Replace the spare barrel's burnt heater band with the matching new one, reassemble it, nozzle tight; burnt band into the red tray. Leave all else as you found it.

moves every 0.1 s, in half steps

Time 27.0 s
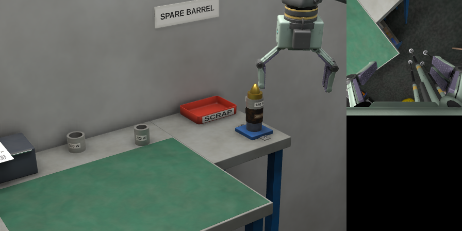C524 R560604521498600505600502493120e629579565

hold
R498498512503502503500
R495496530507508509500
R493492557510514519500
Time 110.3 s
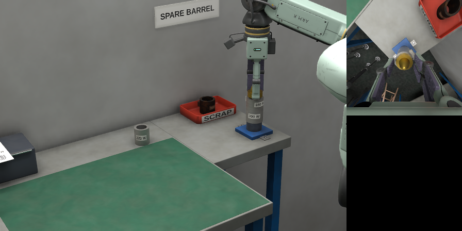C524 R551635600500600500498500600049e618601546

R500500500500384500500e501496498
R500500500500386500500
R500498500500384500500
R499502502500382500500e501498498
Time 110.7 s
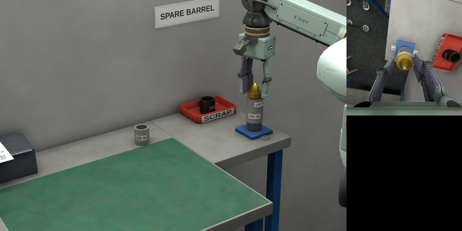C524 R551635600500600500422500563049e618602547

R500500500500382500500e502486494
R501498498500384500500
R500500500500384500500
R499502502500382500500e501498498
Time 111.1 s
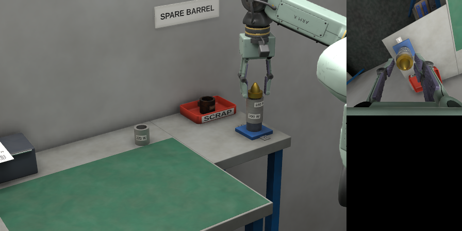C524 R551635600500600500402500479049e619602547

R498500499500384500480
R500498500500416500500e501500498
R500500500500462500500
R500498500500492500500
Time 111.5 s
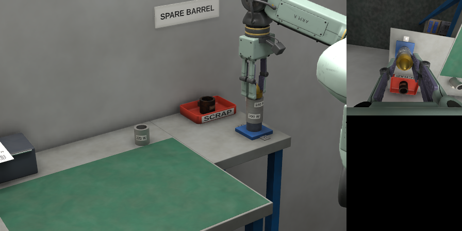C524 R551635600500600500424500435039e619601546

hold
hold
hold
hold
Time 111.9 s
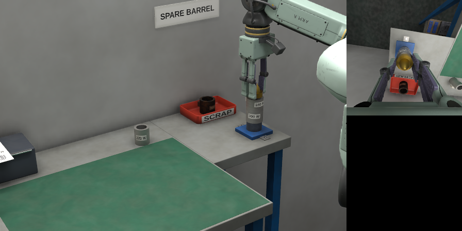C524 R551635600500600500424500435039e619601546

hold
hold
R500500500500548500500
R500500500500598500500
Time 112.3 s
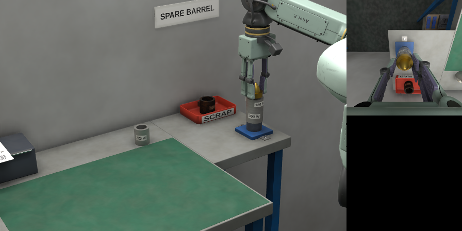C524 R551635600500600500410500456039e619601546

R500500500500616500500
R498500499500616500500
R500500500500616500500
R500500500500616500500
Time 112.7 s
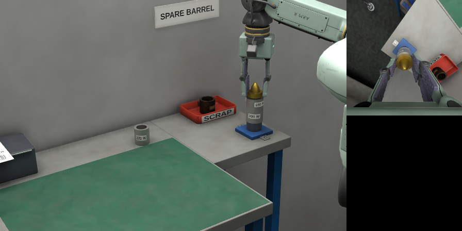C524 R551635600500600500409500541039e619597544

R500500500500618500500
R499500502500618500500
R499500502500616500500
R502500501500616500500e500492496
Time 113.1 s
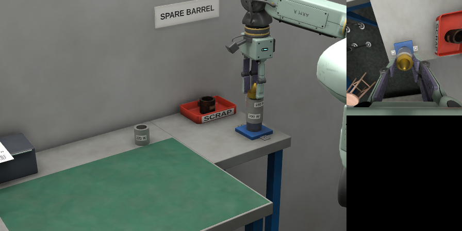C524 R551635600500600500475500597039e618592542

R502500501500618500500
R502500501500616500500e500498500
R502500501500616500500e501502503
R502500501500618500500e500500500
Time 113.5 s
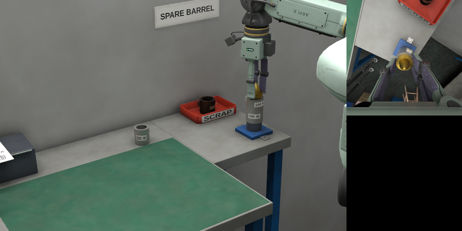C524 R551635600500600500559500581039e618591542

R502500501500618500500e502504501
R502500501500616500500
R503500499500616500500e503500499
R503500499500616500500e502504501
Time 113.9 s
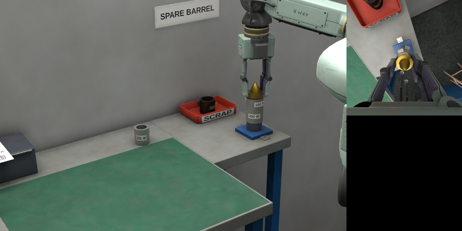C524 R551635600500600500600500506039e618591542

R503500499500618500500e502502501
R503500499500618500500e502502501
R503500499500618500500
R503500499500616500500e502504501
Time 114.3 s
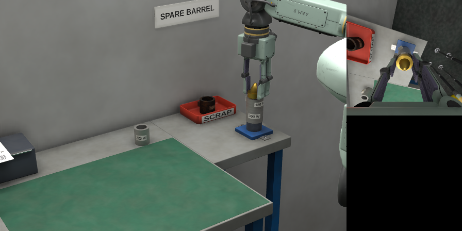C524 R551635601500600500576500435039e618590542

R501500498500618500500
R501500498500616500500e503502499
R501500498500618500500e504504500
R501500498500610500500
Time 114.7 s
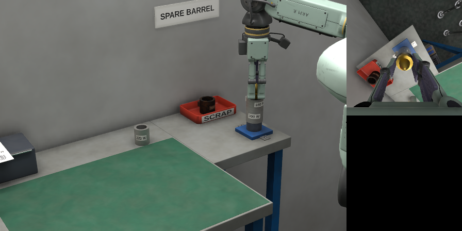C524 R551635600500600500487500401039e618591542

R501498498500568500500
R501498498500524500500
hold
hold
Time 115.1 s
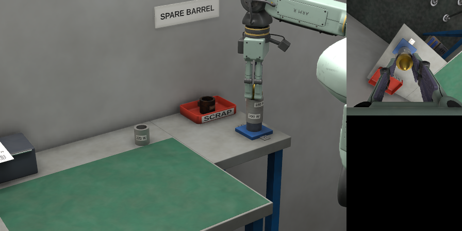C524 R551635600500600500467500406039e618589541

R499498497500498500510
hold
hold
hold
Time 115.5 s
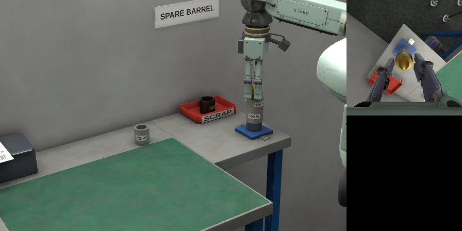C524 R551635600500600500467500405049e618589541

R499502502500492500500
R499500502500452500500
R500500500500408500500
R500500500500386500500
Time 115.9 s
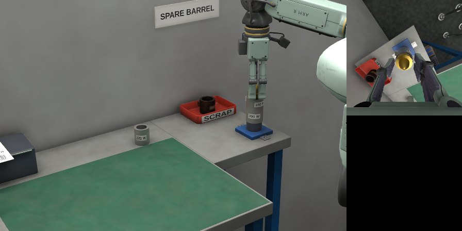C524 R551635600500600500514500401049e618591542

R500502500500382500500
R500500500500384500500
R500500500500382500500
R500500500500384500500
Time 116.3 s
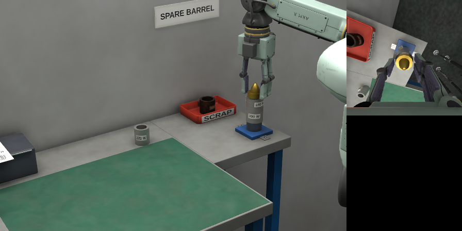C524 R551635600500600500586500449049e619597544

R500500500500384500500e500528511
R502500501500386500500
R500502500500386500500
R500500500500384500500e501496498
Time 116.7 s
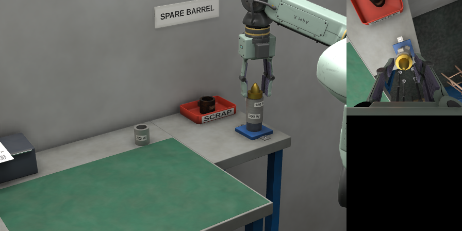C524 R551635600500600500594500534049e619602546

R500500500500384500500
R500498500500384500500
R500502500500382500500e501498498
R500500500500386500500e502488494
